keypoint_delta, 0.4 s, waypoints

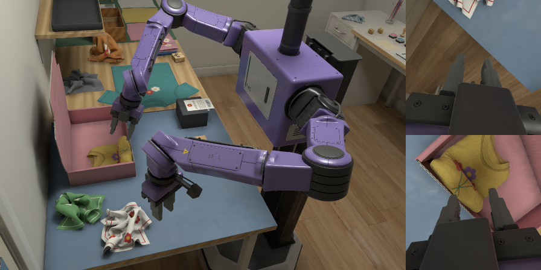R -226 767 898, -27 96 -8, -95 -26 16, 48. L -51 718 543, 0 100 1, 65 0 76, 30. Base. Camera 896, 5 64 76, 100 -7 0

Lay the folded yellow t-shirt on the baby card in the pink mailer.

R488495496509499482505504530 L500500500 B500500500
